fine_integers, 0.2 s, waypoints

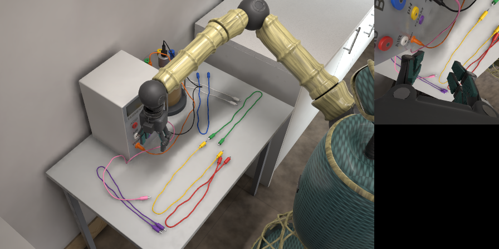R 715 17 175, 1 2 -100, -100 8 -1, 66. Base. Camera 357 805 1283, 19 -62 -76, -95 -31 2
71543,1663,17470,-21242,22905,116,6630,0,0,0

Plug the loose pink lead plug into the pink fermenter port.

71652,4274,16668,-25057,18743,58,6633,25,0,-1
